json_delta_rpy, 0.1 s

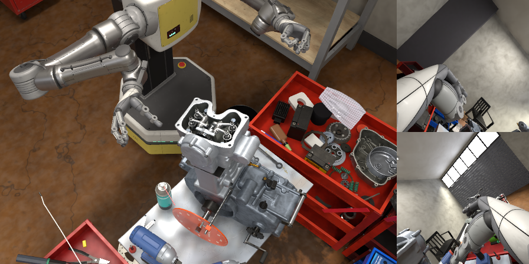R 480 -509 389, 98 -16 -14, -12 -96 23, 104, tips 9 -10 133, 25 112 135, 7 113 135, -11 113 131. L 613 73 373, 50 -86 -3, -86 -49 -16, 0, tips 23 -50 88, 18 -58 136, 6 -47 81, -11 -43 73. Camera 997 -829 1361, -35 38 -86, 73 69 1

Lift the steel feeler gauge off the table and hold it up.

{"right": {"index": {"index_x": -1.0, "index_y": 0.0, "index_z": 0.0}, "middle": {"middle_x": 0.0, "middle_y": -2.0, "middle_z": 0.0}}, "left": {"index": {"index_x": 1.0, "index_y": -0.1, "index_z": 0.2}}}
